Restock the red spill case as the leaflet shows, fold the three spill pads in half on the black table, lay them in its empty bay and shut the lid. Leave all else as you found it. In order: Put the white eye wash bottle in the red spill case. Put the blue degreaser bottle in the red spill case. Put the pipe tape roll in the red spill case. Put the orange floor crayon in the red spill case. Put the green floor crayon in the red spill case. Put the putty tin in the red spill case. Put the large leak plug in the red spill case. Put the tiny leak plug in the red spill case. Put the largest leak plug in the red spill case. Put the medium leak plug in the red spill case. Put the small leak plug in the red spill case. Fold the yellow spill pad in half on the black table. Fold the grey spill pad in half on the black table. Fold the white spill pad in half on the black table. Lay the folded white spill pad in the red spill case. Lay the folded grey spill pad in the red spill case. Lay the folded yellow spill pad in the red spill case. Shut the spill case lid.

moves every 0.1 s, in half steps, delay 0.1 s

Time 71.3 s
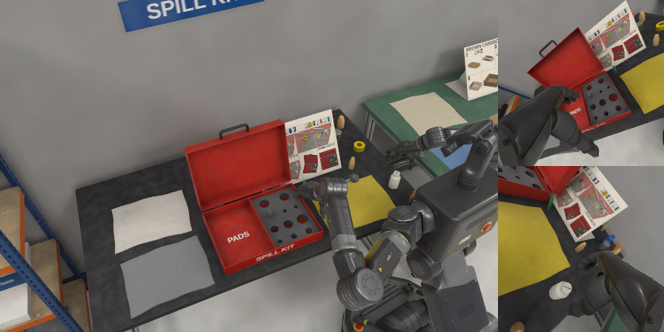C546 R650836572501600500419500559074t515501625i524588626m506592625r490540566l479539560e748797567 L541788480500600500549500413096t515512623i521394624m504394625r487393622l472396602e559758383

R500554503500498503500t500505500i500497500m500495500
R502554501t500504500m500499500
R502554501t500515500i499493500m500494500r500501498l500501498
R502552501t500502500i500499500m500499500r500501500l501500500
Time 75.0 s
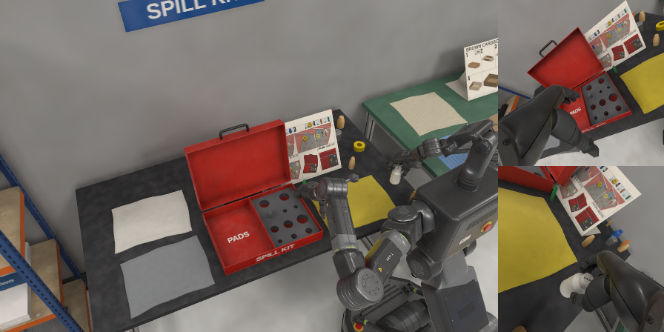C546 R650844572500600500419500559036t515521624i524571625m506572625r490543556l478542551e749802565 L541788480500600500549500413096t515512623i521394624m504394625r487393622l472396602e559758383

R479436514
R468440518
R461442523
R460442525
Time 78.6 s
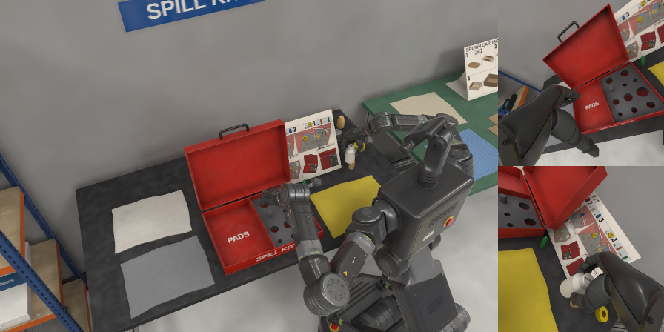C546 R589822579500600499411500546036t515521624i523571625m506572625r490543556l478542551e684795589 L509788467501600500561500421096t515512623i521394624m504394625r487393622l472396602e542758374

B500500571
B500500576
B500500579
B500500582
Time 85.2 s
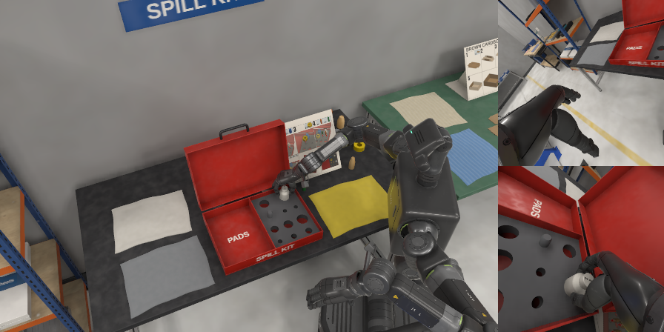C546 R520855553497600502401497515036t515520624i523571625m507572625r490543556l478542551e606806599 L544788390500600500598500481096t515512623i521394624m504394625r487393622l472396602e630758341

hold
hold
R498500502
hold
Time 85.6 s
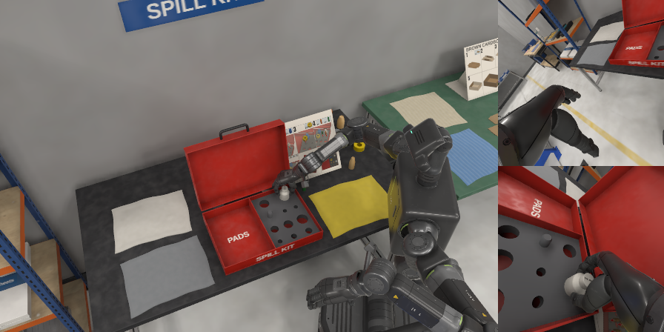C546 R520855553498600502401497515036t515520624i523571625m507572625r490543556l478542551e606806599 L544788390500600500598500481096t515512623i521394624m504394625r487393622l472396602e630758341

hold
Rt502520496i499491498m500489497
Rt501508499i499496499m500496499
Rt500499500i500501500m500501500
Rt500499500
Rt500499500i500502500m500502500
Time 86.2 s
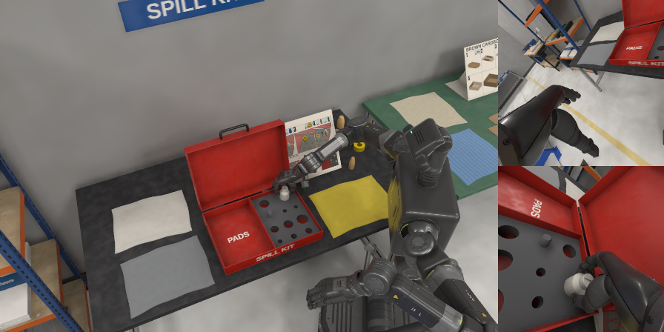C546 R520855553498600502401497515039t515519624i524572625m507573625r490543556l478542551e606806599 L544788390500600500598500481096t515512623i521394624m504394625r487393622l472396602e630758341

Rt500498500i500502500m500502500
R500500500t500496500i500505500m500505500r500499501l500500501
Rt500491500i500510500m500510500r500498504l500498503
Rr500499503l501498505
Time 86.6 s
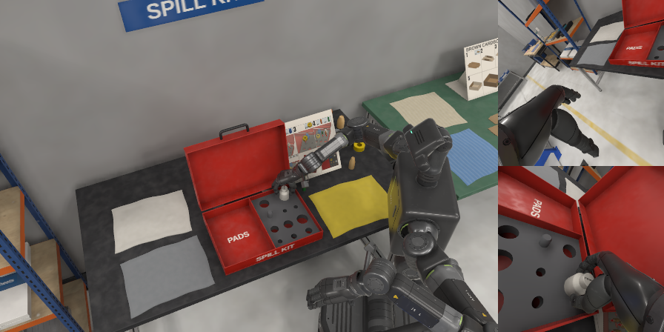C546 R520855553498600502401497515046t515516624i524576625m507577625r490543556l478542551e606806599 L544788390500600500598500481096t515512623i521394624m504394625r487393622l472396602e630758341

Ri500507500r500498506l501498506
Rr500500504
Rr500499503l500500503
Rr500500502l500500502
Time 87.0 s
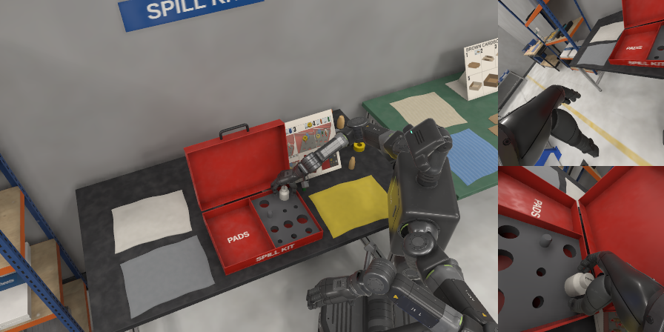C546 R520855553498600502401497515061t515509624i524584625m507584625r490541563l478540558e606806599 L544788390500600500598500481096t515512623i521394624m504394625r487393622l472396602e630758341

Rr500500502
Rr500500502
Rr500500502
Rl501499501
R498494502
R498486502
R500476502
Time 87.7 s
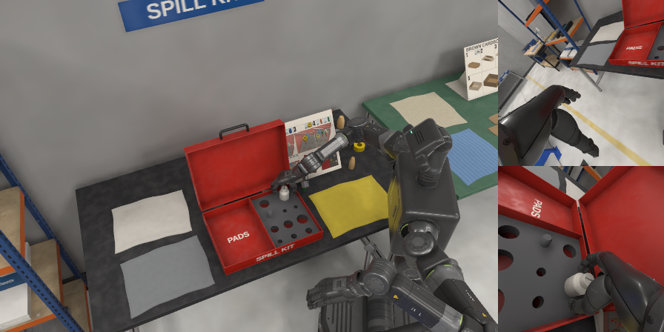C546 R520855553498600502401497515061t515509624i524584625m507584625r490541566l479539560e606806599 L544788390500600500598500481096t515512623i521394624m504394625r487393622l472396602e630758341

R500470502
R500466502
R498464502
R498462500
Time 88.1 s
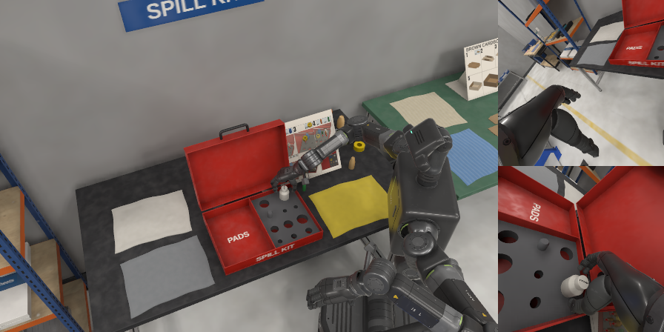C546 R520848553498600502401497515061t515509624i524584625m507584625r490541566l479539560e606804600 L544788390500600500598500481096t515512623i521394624m504394625r487393622l472396602e630758341

R498464500
R498470500
R500478502
R500486502
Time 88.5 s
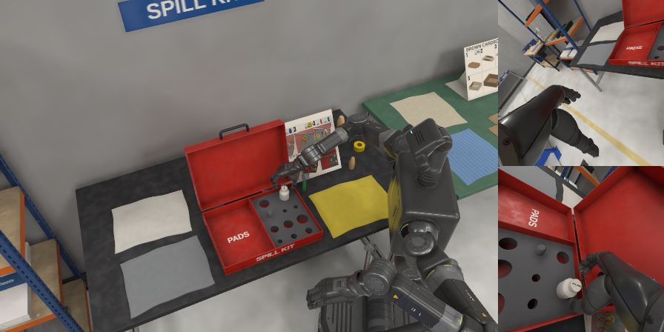C546 R520843553498600502401497515061t515509624i524584625m507584625r490541566l479539560e605802601 L544788390500600500598500481096t515512623i521394624m504394625r487393622l472396602e630758341

hold
hold
hold
R500490500t500499500i500502500m499502500
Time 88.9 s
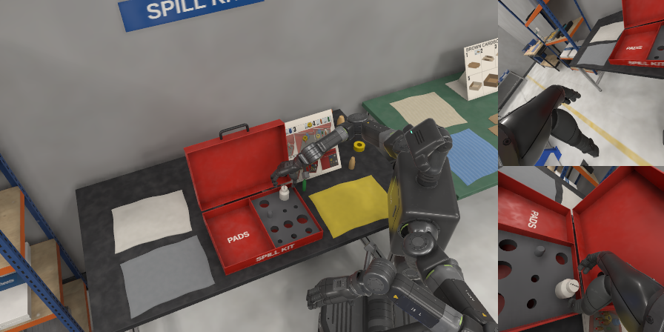C546 R520842553498600502401497515061t515509624i524584625m507584625r490541566l479539560e605801601 L544788390500600500598500481096t515512623i521394624m504394625r487393622l472396602e630758341

R504478502
R508464504
R516456509
R527450517
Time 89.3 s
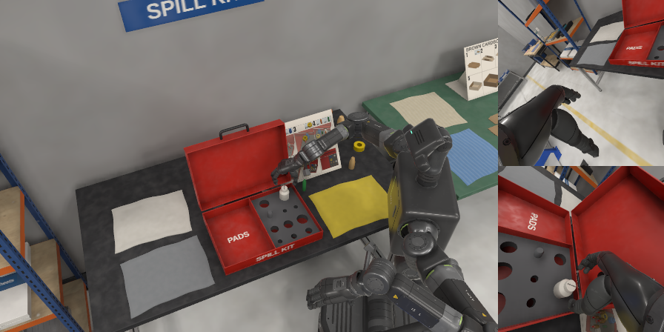C546 R522835554498600502401497515063t514508624i524586625m506586625r490541566l479539560e605799602 L544788390500600500598500481096t515512623i521394624m504394625r487393622l472396602e630758341

R539450527500500498500
R553456534498500498500
R564466542
R570472548498500498500
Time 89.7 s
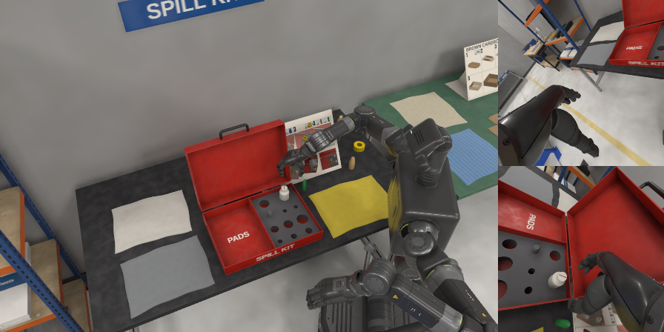C546 R531827559498600502401498515063t514508624i524586625m506586625r490541566l479539560e615793607 L544788390500600500598500481096t515512623i521394624m504394625r487393622l472396602e630758341

R572476549
R572476551498500496500
R572476549
R570476550
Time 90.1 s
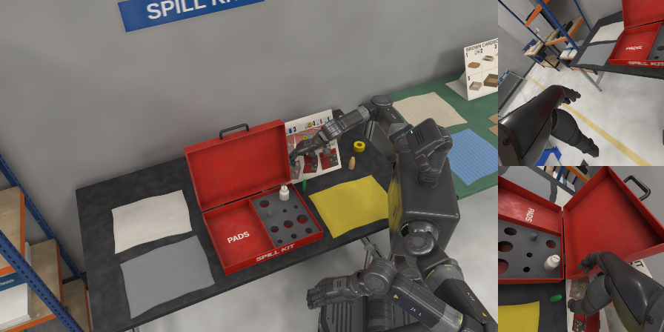C546 R547822570499600501401499515063t515508624i524586625m506586625r490541566l479539560e633783611 L544788390500600500598500481096t515512623i521394624m504394625r487393622l472396602e630758341

R572478549498502498500
R570480552
R570484554
R570486554e605430466
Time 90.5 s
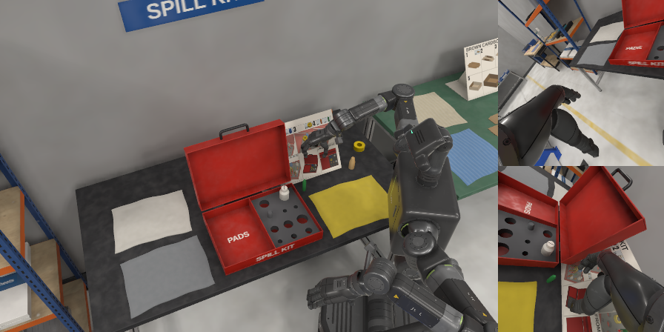C546 R559819579500600500401500516063t515508624i524586625m506586625r490541566l479539560e654769610 L544788390500600500598500481096t515512623i521394624m504394625r487393622l472396602e630758341

R570488554500502498500e603436460
R570488554500504500500e596444453
R570490554
R572492553498504500500
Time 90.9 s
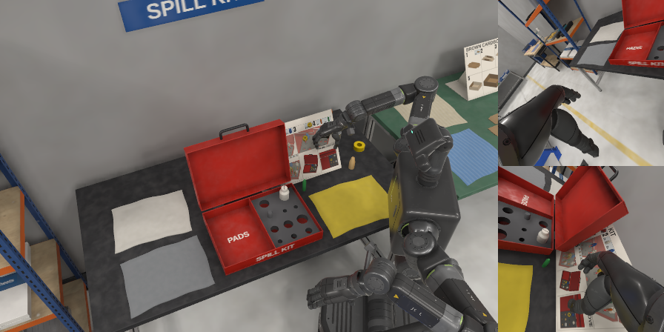C546 R572817589500600500401500517063t515508624i524586625m506586625r490541566l479539560e672758601 L544788390500600500598500481096t515512623i521394624m504394625r487393622l472396602e630758341

R570490556
R570488556500504498500
R570490556
R570490554500504498500
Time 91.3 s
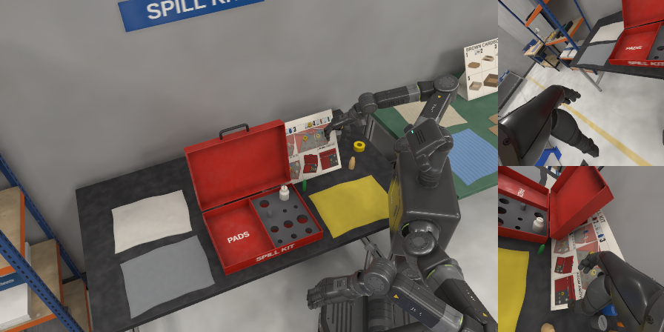C546 R588815601500600500402500519063t515508624i524586625m506586625r490541566l479539560e686751591 L544788390500600500598500481096t515512623i521394624m504394625r487393622l472396602e630758341

R570490556
R568490558500504500500
R562492560
R552494566
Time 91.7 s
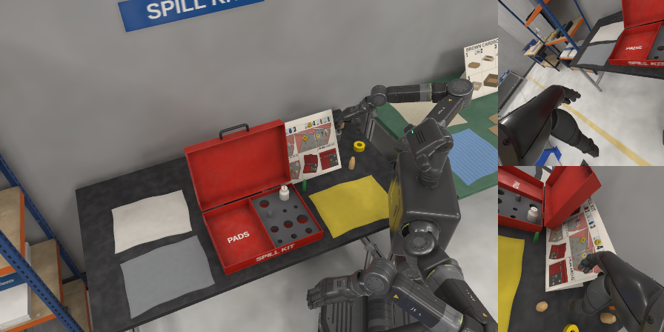C546 R599813610500600500402500522063t515508624i524586625m506586625r490541566l479539560e695752582 L544788390500600500598500481096t515512623i521394624m504394625r487393622l472396602e630758341

R541496571500502498500
R531500579500504498500
R521502583500506498500
R515502588
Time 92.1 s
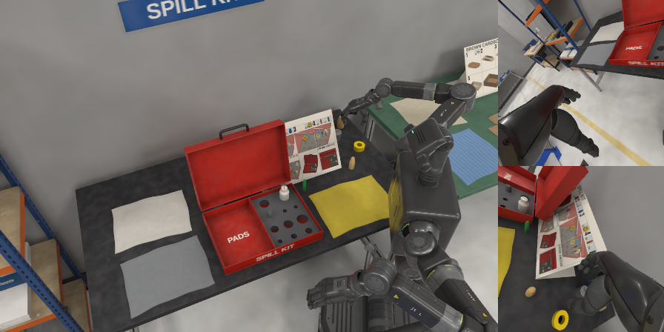C546 R606813625500600500403500524063t515508624i524586625m506586625r490541566l479539560e695756583 L544788390500600500598500481096t515512623i521394624m504394625r487393622l472396602e630758341

R513502590500504500500
R509504588500504500500
R501506586
R487510581502504500500
